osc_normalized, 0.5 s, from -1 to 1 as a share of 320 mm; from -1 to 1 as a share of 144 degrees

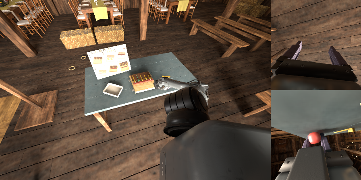R -58 -778 23, -62 -54 -58, 65 -76 0, 32. L 435 139 23, 9 -7 -99, -99 -6 -8, 94. Head -80 53. Camera 173 -73 819, 11 -59 -80, -98 -18 0

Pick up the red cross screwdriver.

[0.190, 0.022, 0.177, -0.045, -0.079, 0.021, 1.00, 0.197, -0.140, 0.137, 0.051, -0.110, -0.276, -0.15, 0.000, 0.000]
